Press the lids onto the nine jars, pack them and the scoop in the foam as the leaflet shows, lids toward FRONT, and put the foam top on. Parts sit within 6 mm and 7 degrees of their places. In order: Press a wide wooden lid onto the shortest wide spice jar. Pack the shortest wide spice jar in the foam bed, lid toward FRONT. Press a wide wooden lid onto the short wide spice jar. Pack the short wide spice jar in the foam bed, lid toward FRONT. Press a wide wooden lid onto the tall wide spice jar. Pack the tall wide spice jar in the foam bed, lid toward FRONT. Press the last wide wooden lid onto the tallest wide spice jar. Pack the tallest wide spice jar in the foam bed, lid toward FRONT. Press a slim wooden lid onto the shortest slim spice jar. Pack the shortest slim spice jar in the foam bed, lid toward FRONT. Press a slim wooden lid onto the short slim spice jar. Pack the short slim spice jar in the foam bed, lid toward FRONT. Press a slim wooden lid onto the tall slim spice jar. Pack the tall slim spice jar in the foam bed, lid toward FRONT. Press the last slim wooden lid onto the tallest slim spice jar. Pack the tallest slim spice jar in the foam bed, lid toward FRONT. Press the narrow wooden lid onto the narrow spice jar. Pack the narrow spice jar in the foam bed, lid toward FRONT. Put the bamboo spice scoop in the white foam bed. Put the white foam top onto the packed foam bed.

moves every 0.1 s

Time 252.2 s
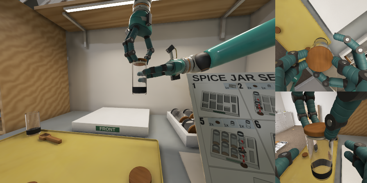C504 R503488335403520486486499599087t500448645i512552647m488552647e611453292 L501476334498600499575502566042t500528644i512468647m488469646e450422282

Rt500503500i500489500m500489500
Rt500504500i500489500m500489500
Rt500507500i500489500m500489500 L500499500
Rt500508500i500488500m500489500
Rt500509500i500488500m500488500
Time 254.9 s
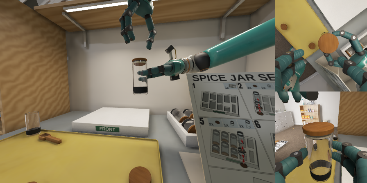C504 R504488335403521486485499599043t500467645i512527646m488527647e611453292 L501463326498600500575502566064t500541645i512459647m488460647e447415277

R519503508505495495500 L498506446e465488490
R533507515509492492500 L498526452e466502500
R544509520513489488500 L498541463e472515510
R551510522516488486500 L499552477e482521515
R553509523517486485500 L499558488e491521515
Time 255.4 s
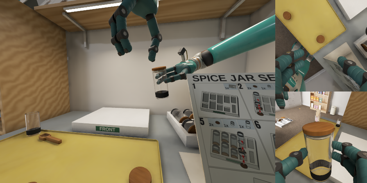C504 R526493345413544476465481592043t500467645i512527646m488527647e610451292 L500482304498600499575502566064t500541645i512459647m488460647e432417277

R555510523517486484500 L499561494e497521515
R555511523517486484500 L500562496e500522515
R554511522517485485500 L500562496e503523515
R554512522517485485500 L500562496e505525515
R553513522517486484500 L500560497500500499500e507527515
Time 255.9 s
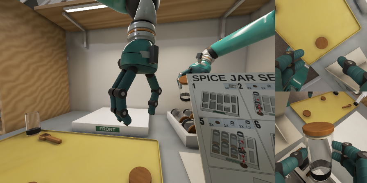C504 R557499357438574476436469570043t500467645i512527646m488527647e604450296 L500517301497600498575503566064t500541645i512459647m488460647e433430286

R553515522517486484500 L499558497e508528514
R552517522517486485500 L499547498e508521510
R552521521517486485500 L500534498e507516507
R551522520517486485500 L501516499e503510504
R550525519517486484500 L500505500e500505502
